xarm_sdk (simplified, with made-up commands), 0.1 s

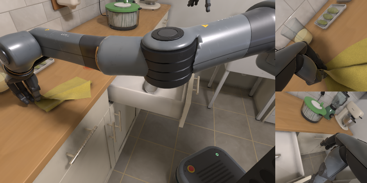R 530 18 393, 0 0 -100, 100 0 0, 96, tips 17 -13 122, 29 106 124, 6 107 125, -18 107 121. L 405 803 186, -8 -6 -99, -84 -54 10, 0, tips 16 -33 122, 23 -46 123, 6 -45 123, -13 -47 121. Camera -120 679 570, 68 -36 -64, -44 -90 3
right.set_servo_cartesian([530.2, 17.7, 393.1, 180.0, 0.0, 90.1])
right.set_gripper_position(850)
right.move_thumb(16.8, -12.7, 121.9)
right.move_index(29.1, 105.9, 123.5)
right.move_middle(5.6, 107.0, 124.6)
right.move_ring(-18.0, 106.8, 121.1)
left.set_servo_cartesian([405.2, 803.4, 186.4, 174.2, -0.3, -57.1])
left.set_gripper_position(0)
left.move_thumb(16.2, -32.5, 122.5)
left.move_index(23.3, -45.5, 123.1)
left.move_middle(5.6, -44.8, 123.1)
left.move_ring(-12.6, -47.5, 121.0)

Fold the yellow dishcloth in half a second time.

right.set_servo_cartesian([530.1, 17.8, 393.0, 180.0, 0.0, 90.0])
left.set_servo_cartesian([405.7, 803.5, 186.5, 174.3, -0.2, -57.0])
left.move_thumb(18.1, -40.0, 120.3)
left.move_index(23.1, -41.7, 122.0)
left.move_middle(5.6, -44.3, 122.9)
left.move_ring(-12.2, -48.2, 121.0)
